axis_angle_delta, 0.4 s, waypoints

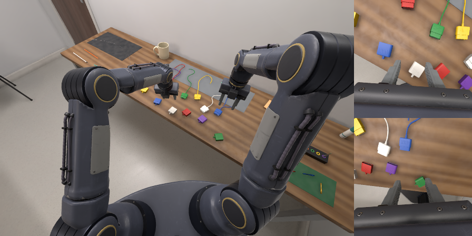R 456 -311 161, -4 7 -100, -55 -84 -4, 50. L 606 -62 96, 29 -13 -95, -32 -95 4, 51. Camera 44 -13 709, 56 -9 -82, -16 -99 0

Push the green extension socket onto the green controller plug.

right position: -3.3 1.0 -4.8; rotation: 0.10 0.10 -0.99 24.8
left position: 7.3 -10.1 -5.0; rotation: -0.20 -0.71 -0.68 18.2
